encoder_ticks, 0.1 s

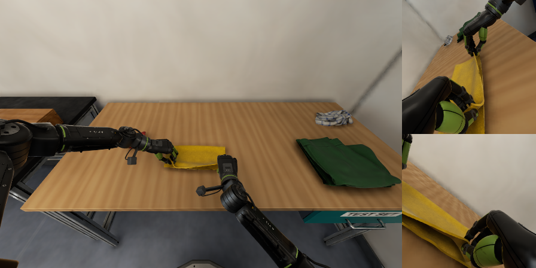R joints 8 16 -39 110 -35 -55 54, 506 -86 838, 56 -1 -83, 83 1 56, 0, tips 17 45 122, 20 58 125, 2 48 126, -13 47 122, -27 49 109. L joints 93 37 -131 78 -9 31 85, 526 138 841, 4 -19 -98, -24 95 -20, 0, tips 21 -44 122, 22 -60 126, 4 -56 125, -12 -52 122, -27 -54 109. Torso joints 429. Base. Head 0 43. Camera 106 1 1403, 73 0 -68, 0 -100 0
2138,2233,1599,3302,1650,1420,2665,0,17,45,122,20,58,125,2,48,126,-13,47,122,-27,49,109,3102,2472,563,2931,1951,2405,3014,0,21,-44,122,22,-60,126,4,-56,125,-12,-52,122,-27,-54,109,429,0,0,2048,2047,2537

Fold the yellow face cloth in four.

2138,2233,1599,3302,1650,1420,2665,0,19,68,110,20,43,119,5,39,120,-13,48,122,-27,49,109,3102,2473,563,2931,1951,2407,3013,0,17,-52,119,20,-50,123,5,-55,124,-12,-56,122,-28,-58,109,429,0,0,2048,2047,2538
